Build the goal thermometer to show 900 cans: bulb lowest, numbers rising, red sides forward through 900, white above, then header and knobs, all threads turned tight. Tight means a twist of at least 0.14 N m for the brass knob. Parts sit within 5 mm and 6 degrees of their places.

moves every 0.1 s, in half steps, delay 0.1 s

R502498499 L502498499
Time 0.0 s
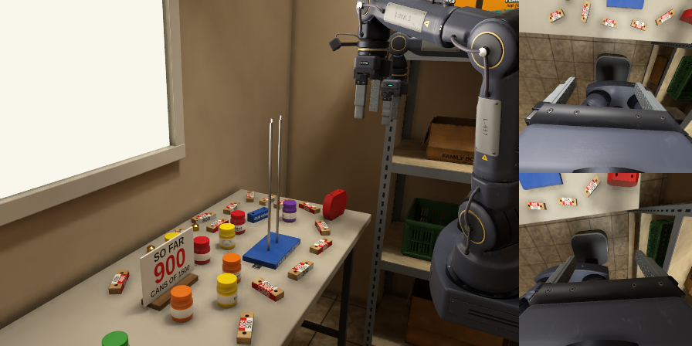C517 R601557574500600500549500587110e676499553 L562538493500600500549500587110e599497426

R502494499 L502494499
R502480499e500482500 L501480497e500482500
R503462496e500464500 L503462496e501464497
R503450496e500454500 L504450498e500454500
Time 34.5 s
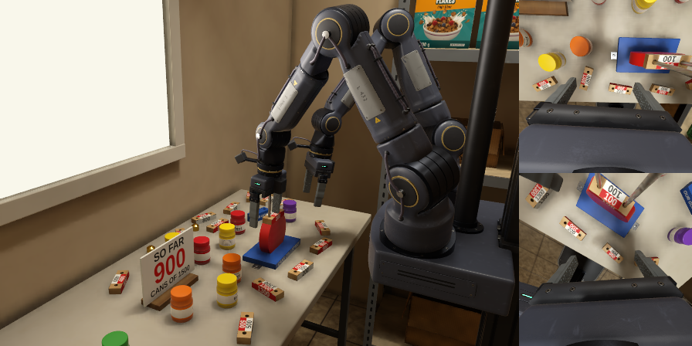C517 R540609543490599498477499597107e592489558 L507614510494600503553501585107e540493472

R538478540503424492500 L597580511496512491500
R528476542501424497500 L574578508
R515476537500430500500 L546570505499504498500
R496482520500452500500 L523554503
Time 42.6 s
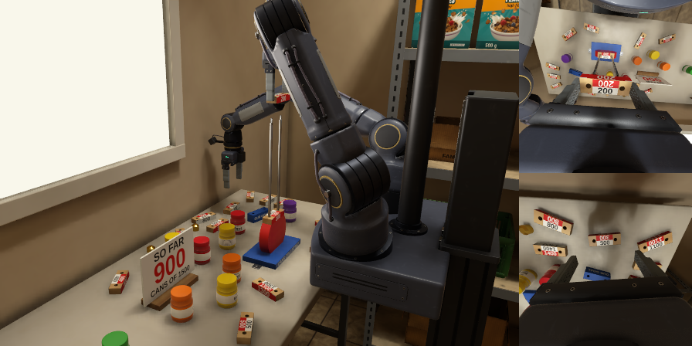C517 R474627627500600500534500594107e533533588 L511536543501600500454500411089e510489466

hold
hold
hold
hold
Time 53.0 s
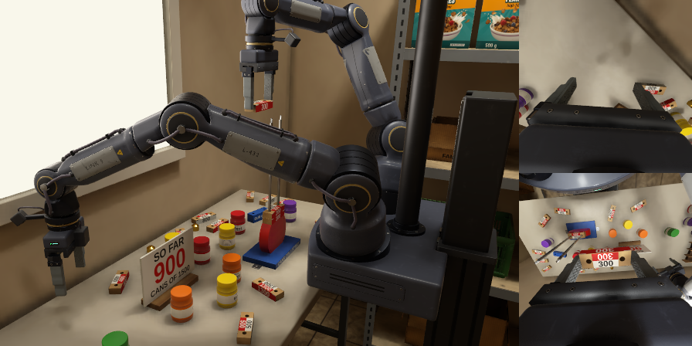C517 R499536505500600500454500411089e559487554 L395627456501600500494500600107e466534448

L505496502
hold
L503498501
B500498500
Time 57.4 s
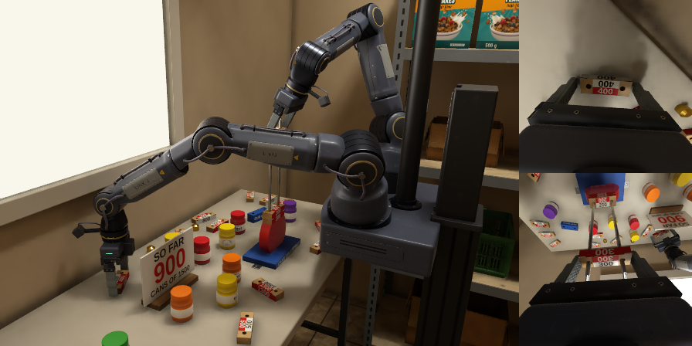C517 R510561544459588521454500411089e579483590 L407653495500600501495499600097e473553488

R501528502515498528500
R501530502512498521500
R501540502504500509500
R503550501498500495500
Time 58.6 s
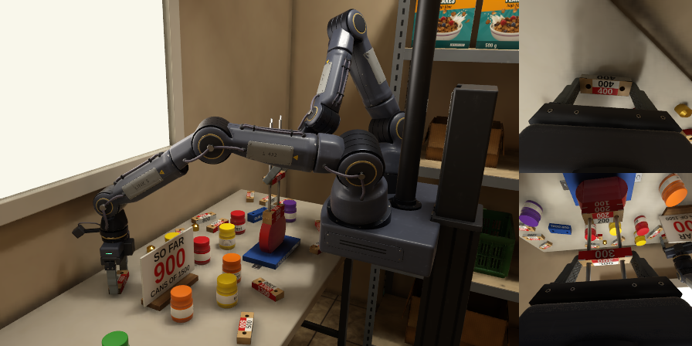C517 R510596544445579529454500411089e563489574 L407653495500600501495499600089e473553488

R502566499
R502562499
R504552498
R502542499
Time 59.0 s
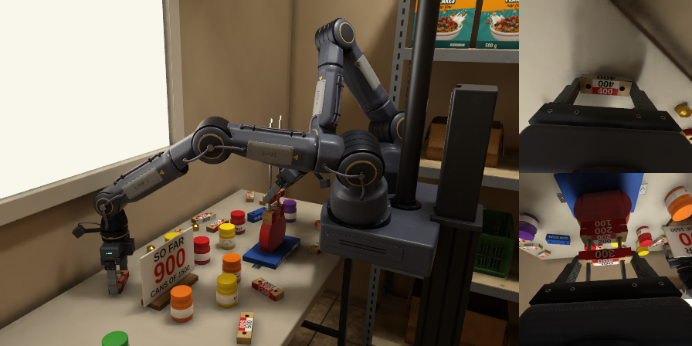C517 R510610544446579529454500411089e553495567 L407653495500600501495499600089e473553488

R502532499
R502522499498500501518
hold
R502502499
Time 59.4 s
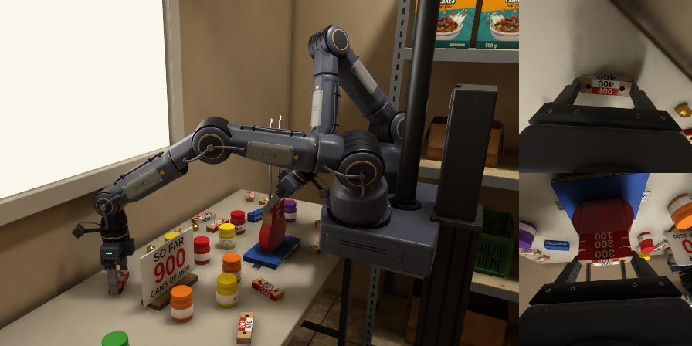C517 R510616544445579528454500411089e549500563 L407653495500600501495499600089e474553488

hold
hold
hold
hold
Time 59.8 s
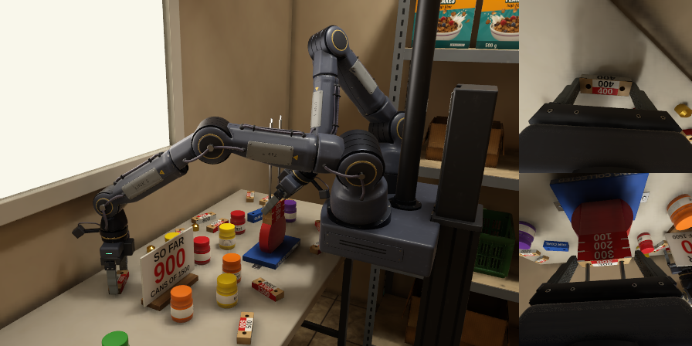C517 R510616544445579528454500411107e548500562 L407653495500600501495499600089e474553488

hold
R514490496 L503488501
R527482492 L503474501
R544470487 L505454502
R560458488500502500500 L509436505
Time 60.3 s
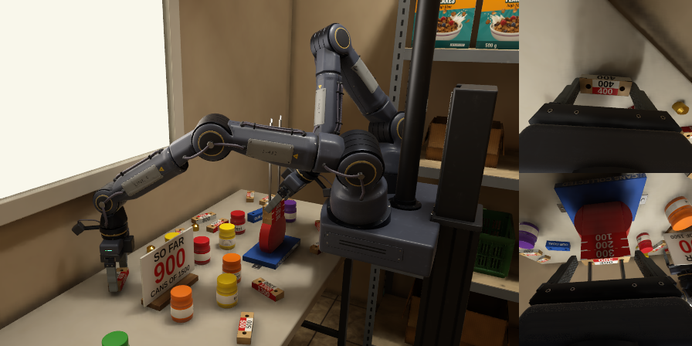C517 R513614543445579528454499411107e550499562 L407650495500600501495499600089e474551488

R578450509498510495500 L516412511
R585452538492522486500 L524396515500502500500
R569468566483542477500 L533384525500506500500
R546488582475556469500 L543384531499510498500
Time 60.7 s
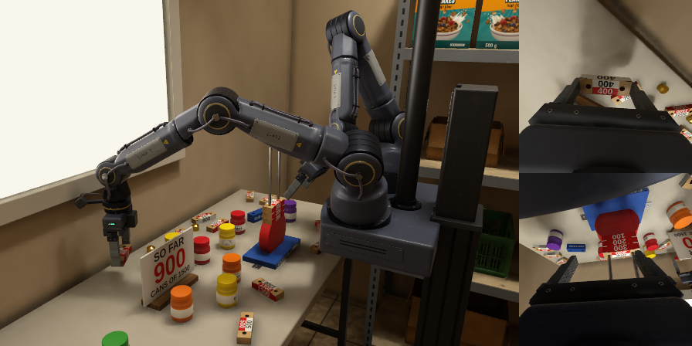C517 R529604547453583530444499417107e561490568 L411632497500600501496499600089e477536488

R529498588470564467500 L549386537499512498500
R520500588465566472500 L558388542499514498500
R515498583463564477500 L564394546500514500500
R511498583461562482500 L568400548500514500500
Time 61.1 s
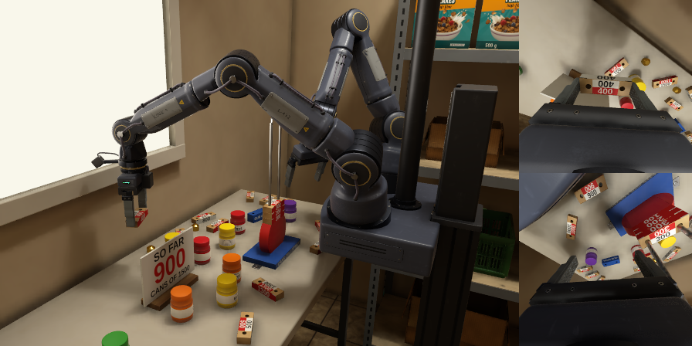C517 R534604565486596523413499451107e569488591 L421608506500600500505500600089e488515489

R505498585464564488500 L574404552499514498500
R502498587468568492500 L577406555499516498500
R498496593481570497500 L577412555500514500500
R494494604494574501500 L579412559500514500500
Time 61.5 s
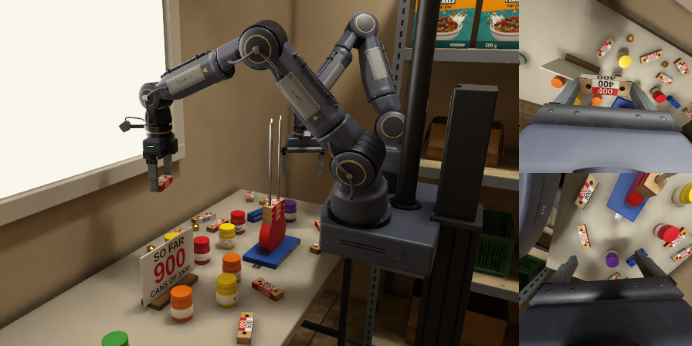C517 R534603586500600500400500504107e583489610 L438586518500600500517500599089e505497488

R494494604500572500500 L582416560499514498500
R493496597502564499500 L583422559499514498500
R495498581502546499500 L583424559500514500500
R497498561503524501500 L584424561502514499500
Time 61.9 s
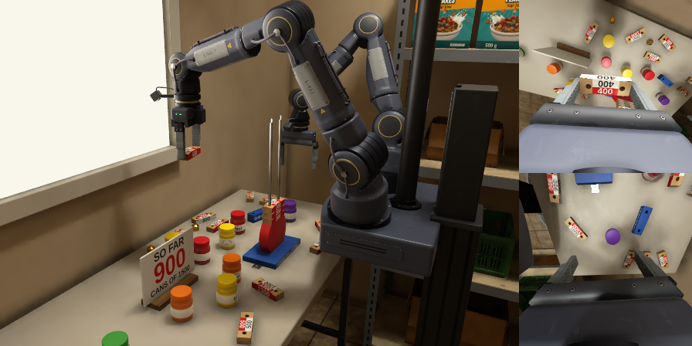C517 R533603604500600499411500546107e588489612 L454571529500600499526501597089e514490487

R497496538503510501500 L587424562501514497500
R498498521 L587426562499514498500
R499498507500500500500 L590428563500516500500
L590432565500516500500
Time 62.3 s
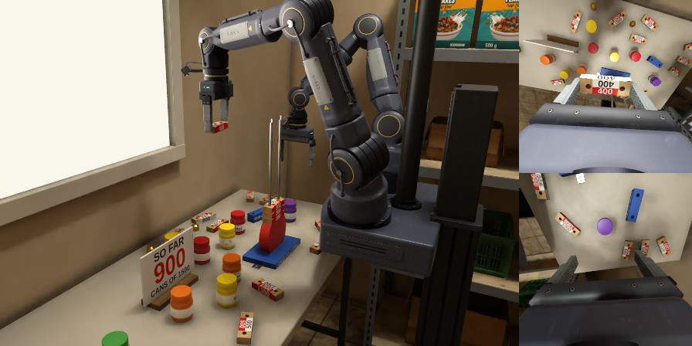C517 R532602612500600500415500552107e589489614 L472555543500600500536500593089e524485486

L590436565500512500500
L590442565500510500500
L593448566502510499500
L586458560
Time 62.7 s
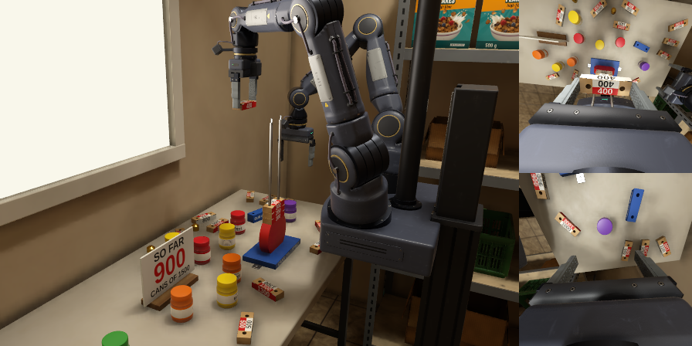C517 R532602612500600500415500552107e588489614 L491542557499600500544501590089e529483488

L574468552
L557482540499502498500
L541490528
L527496516500500500500
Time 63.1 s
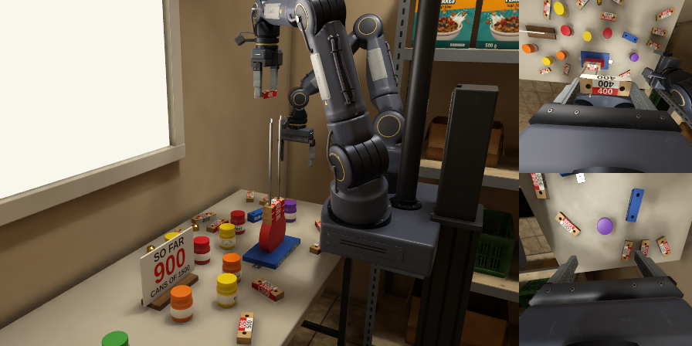C517 R532602612500600500415500552107e588489614 L506536568500600499547500588089e532483494

hold
hold
L501498497
hold
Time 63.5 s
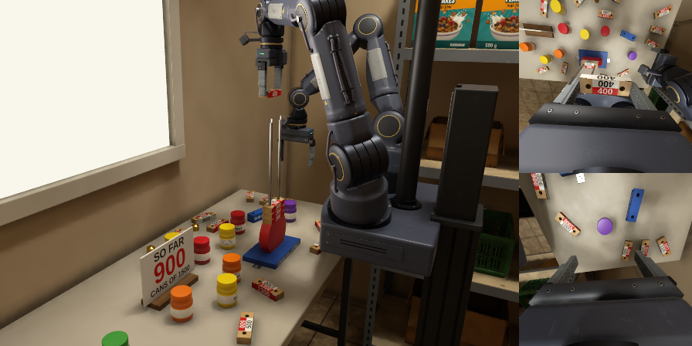C517 R532602612500600500415500552107e588489614 L507536569500600500546500589089e532483495

hold
hold
L500500496
R500498496
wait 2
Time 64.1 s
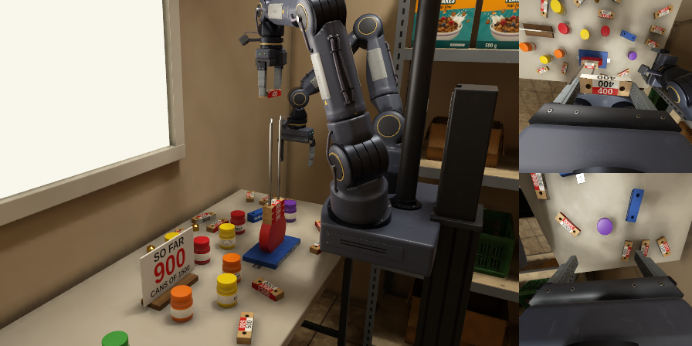C517 R532602611500600500415500552107e588489614 L507536568500600500546500589089e532483495

hold
B497504500
B490514500
L501498493 B481526500
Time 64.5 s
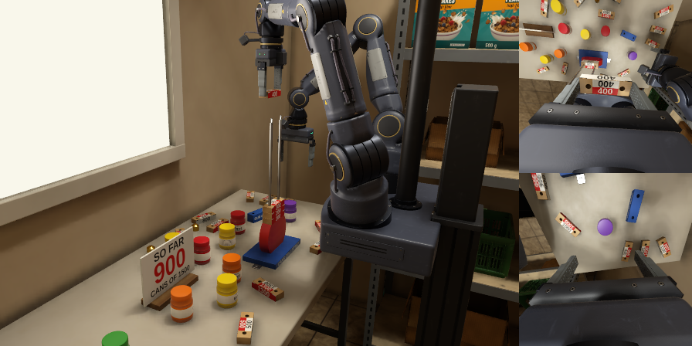C517 R532603611500600500415500552107e588489613 L507536568500600499546501589089e532483494

R502496490 B474536499
B472539499
B475536500
B482525500
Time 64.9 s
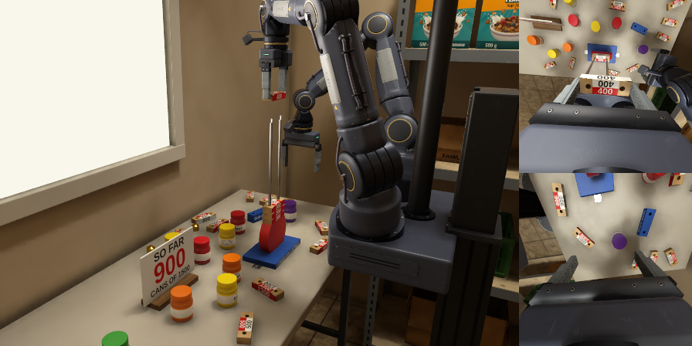C517 R535602591500600500415500552107e591489597 L510536548500600500546500589089e535483477

B492511500
hold
hold
hold
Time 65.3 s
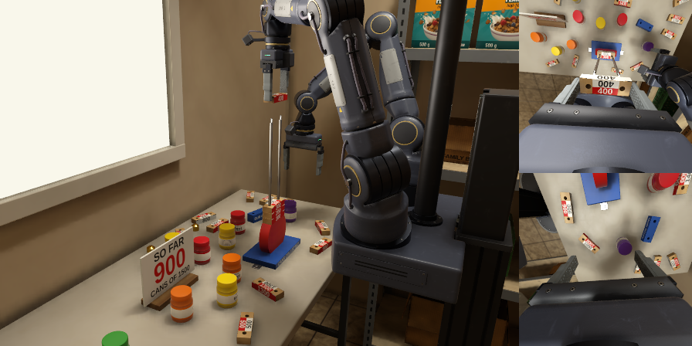C517 R536603587500600500415500552107e592489589 L511536544500600500546500589089e536483470

hold
hold
hold
hold
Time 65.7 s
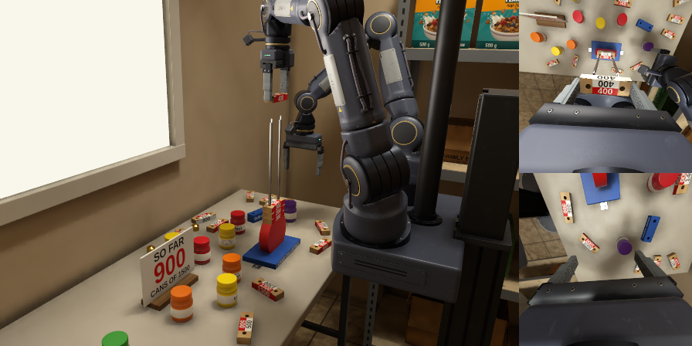C517 R536602587500600500415500552107e592489589 L511536543500600500546500589089e536483470

L504516498
L504534498
L504544498
L504542498502500499500
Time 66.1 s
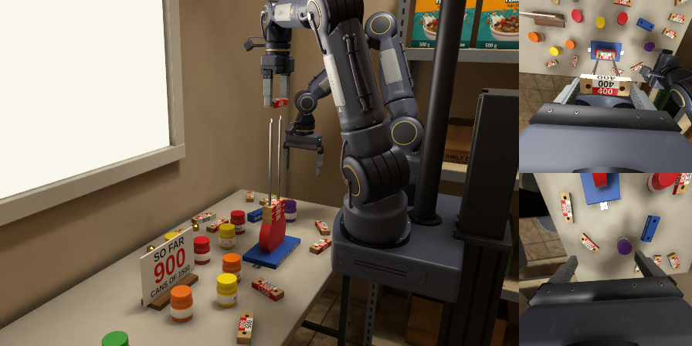C517 R536602587500600500415500552107e592489589 L511541544500600500546500589089e536483470

L504538498
L501532497
L501524497
L502518499
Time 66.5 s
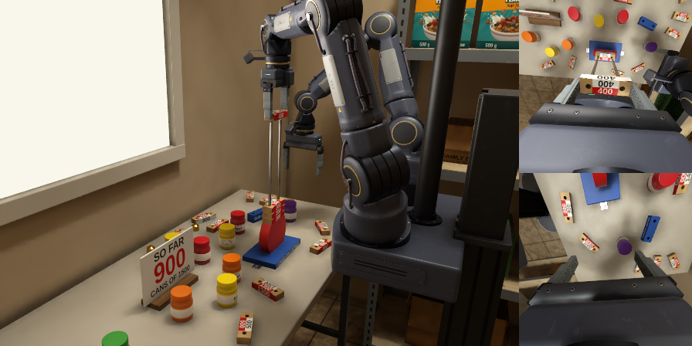C517 R536602587500600500415500552107e592489589 L511549544501600500546500589089e535483469

L502512499
L501510497
hold
hold
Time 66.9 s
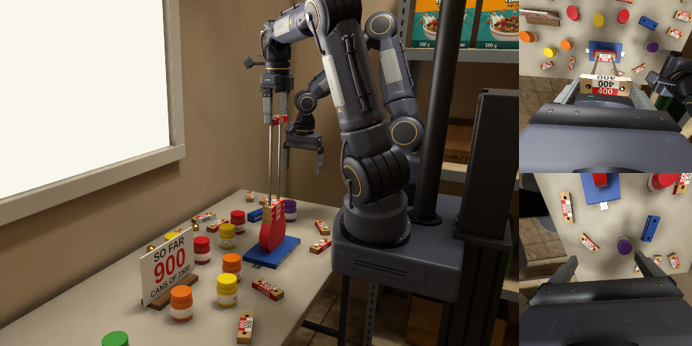C517 R536602587500600500415500552107e592489589 L511552544501600500546500589089e535483470

hold
L502508499502500504500
L502518499504500509500
L501526497511500519500
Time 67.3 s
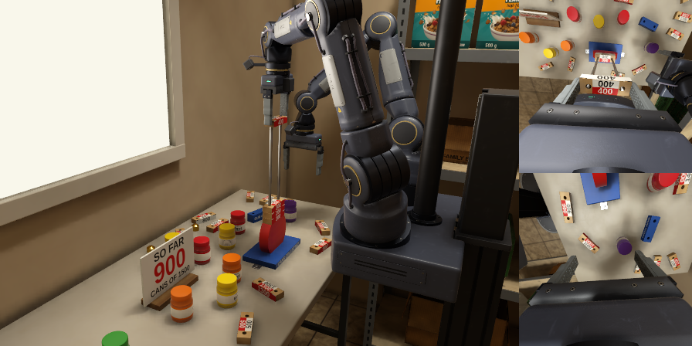C517 R536602587500600500415500552107e592489589 L511553544499600501546500589089e535483469

L501528497515500528500
L499530498517500534500
L500532500518502536500
L499532498517502534500
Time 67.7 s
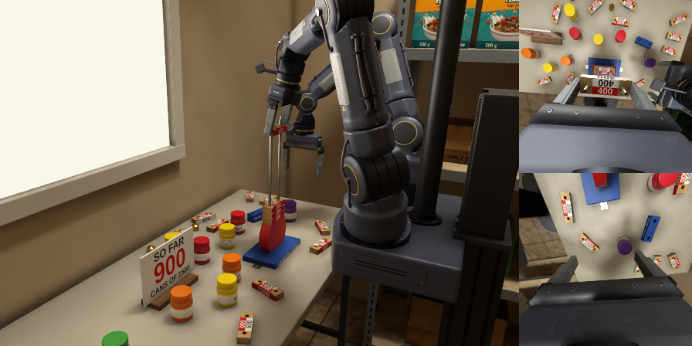C517 R536602587500600500415500552107e592489589 L511560544478597512546500589089e539481464

L499534498517500534500
L499538498512500523500
L502542499508502512500
L502550499501500502500
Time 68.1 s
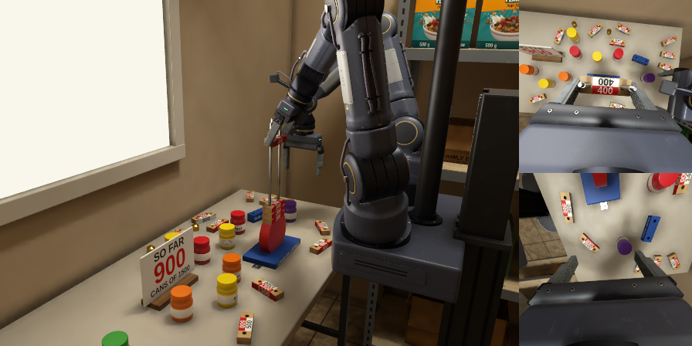C517 R536602587500600500415500552107e592489589 L511568544458588522547500589089e543480461

L502560499498500495500
L501566497
L501568497
L501570497
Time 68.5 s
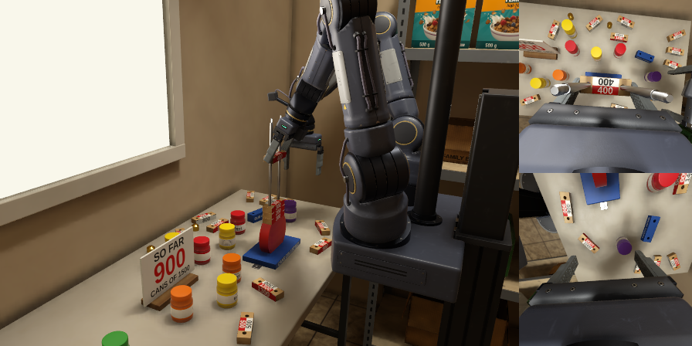C517 R536602587500600500415500552107e592489589 L510581544460589521547500588089e542481468

L501568497
L501568497
L503566497
L504564498
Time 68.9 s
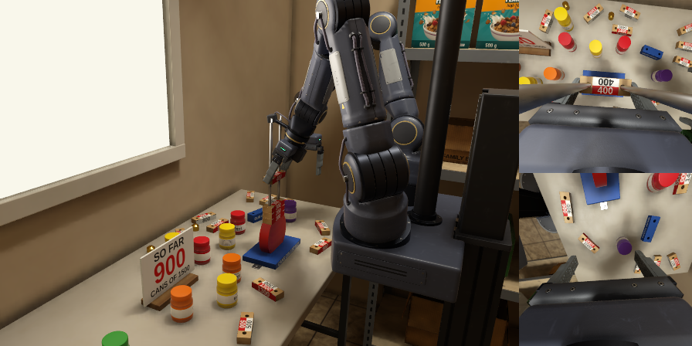C517 R536602587500600500415500552107e592489589 L510596544460589521547500588089e541483480

L502562499
L501554497
L501544497
L501532497
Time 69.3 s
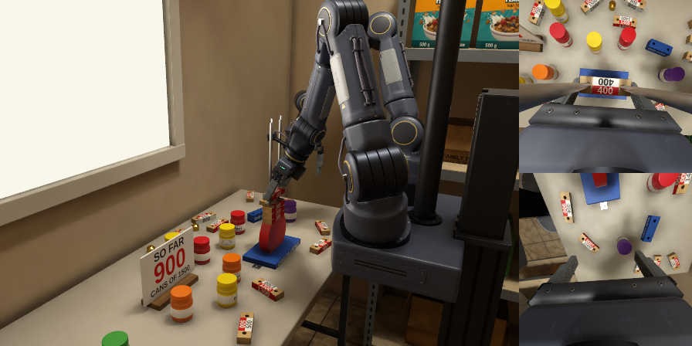C517 R536602587500600500415500552107e592489589 L510608544460589521547500588089e544487494

L501520497500500500518
L501510497
L501502497
hold
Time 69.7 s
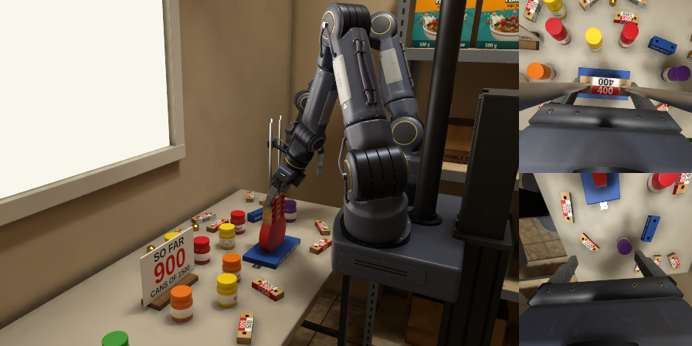C517 R536602587500600500415500552107e592489589 L511612544460589521547500588089e547489500

hold
hold
hold
hold
L512492492
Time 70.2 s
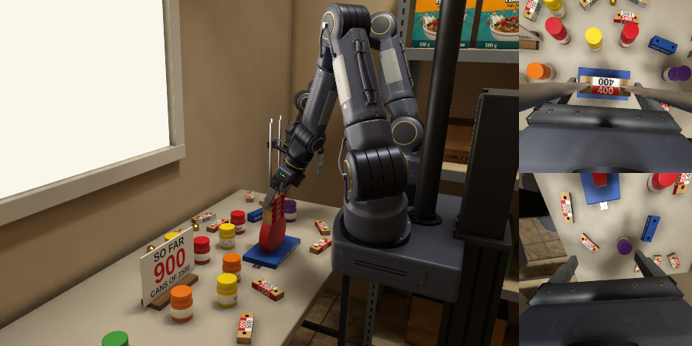C517 R536602587500600500415500552107e592489589 L511612544460589521547500588107e547489500

L523484483
L534474463
L539468441500498500500
L530472416499484498500
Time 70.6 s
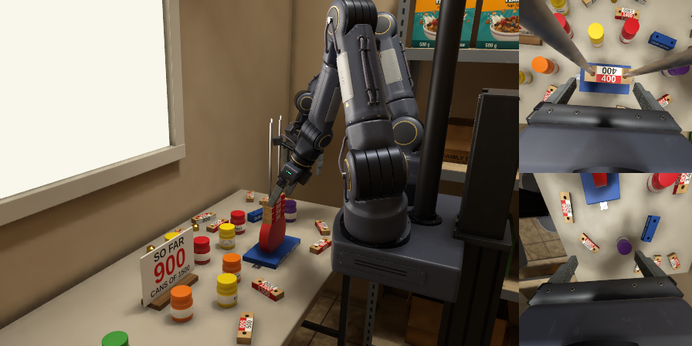C517 R536602587500600500415500552107e592489589 L516609539460589521547500588107e549487495

L515482401498468496500
L502494403498448495500
L495500415499432492500
L490504425498422490500
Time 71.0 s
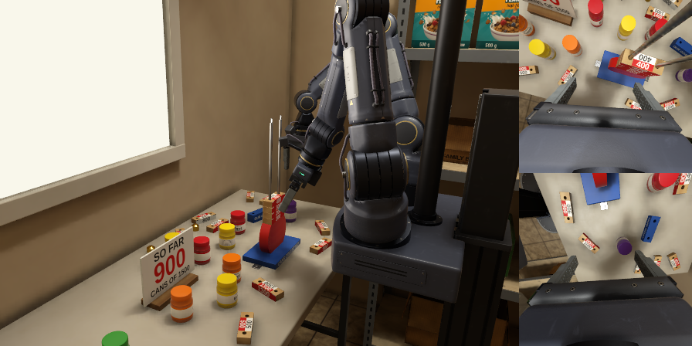C517 R536602587500600500415500552107e592489589 L518605520459591509521499598107e551482482

L489506428500420489500
L487508433501422488500
L486508434504422489500
L485508437505420491500
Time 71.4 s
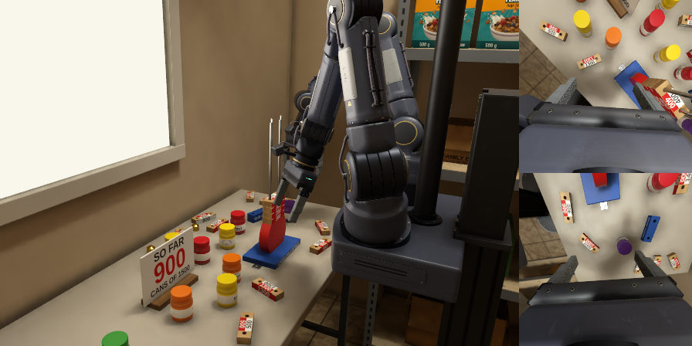C517 R536602587500600500415500552107e592489589 L516607505468594488463500593107e547482480

L486508440506424493500
L486510440506424493500
L484512441507422492500
L482512445509424496500
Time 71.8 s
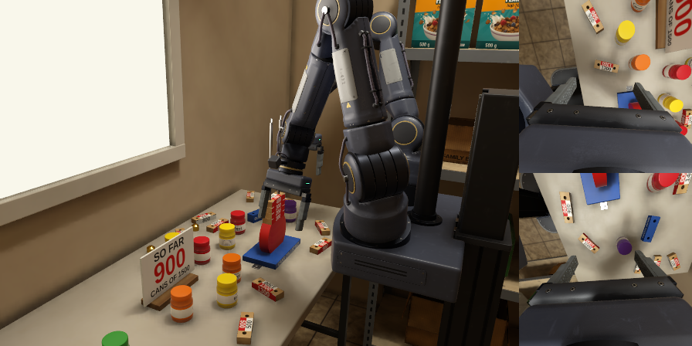C517 R536602587500600500415500552107e592489589 L512609493484596477418500558107e541482477

L482512445510422498500
L482512446510424498500
L481514449508426499500e466506474
L481516447509422500500
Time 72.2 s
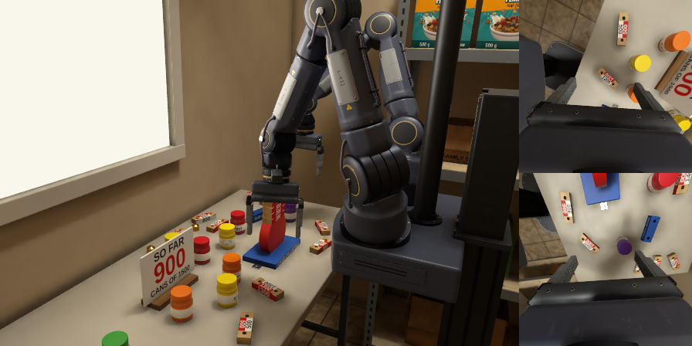C517 R536602587500600500415500552107e592489589 L508612482499598480400500505107e535483473

L481516447510422502500
L480518450511422504500
L478520451510422507500
L478522451508422507500
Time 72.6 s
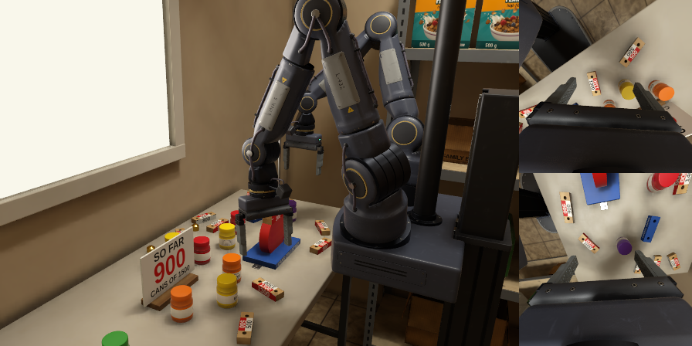C517 R536602587500600500415500552107e592489589 L504616471507599489414500449107e529485467

L479524453506424508500
L479526453506424508500e465516496
L479530453504424509500e460520498
L475540450502428510500e447530484
